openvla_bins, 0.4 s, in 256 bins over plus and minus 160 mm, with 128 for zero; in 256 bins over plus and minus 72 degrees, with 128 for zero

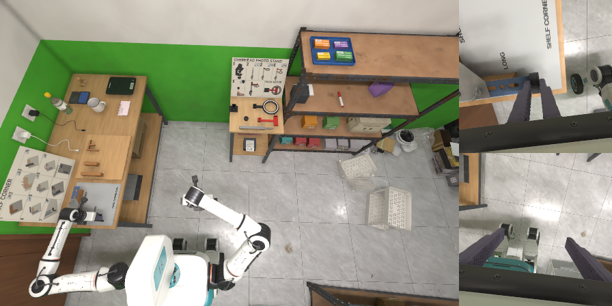R -138 255 1051, -1 35 94, 100 1 1, 128. L -805 399 1288, -2 36 93, 100 4 0, 18. Base. Camera 1425, 1 -35 -94

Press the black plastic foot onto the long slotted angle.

128 128 128 128 128 128 255 127 128 128 128 128 128 76 128 128 128
